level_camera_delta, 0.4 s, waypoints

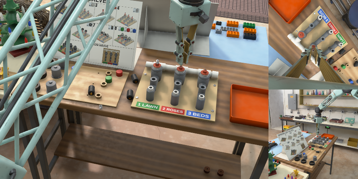R 208 727 1089, -1 100 0, -89 0 -45, 11. Base. Camera 1662, 2 63 77, 100 -3 0

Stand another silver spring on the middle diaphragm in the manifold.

R499504501500500500498 B500500500
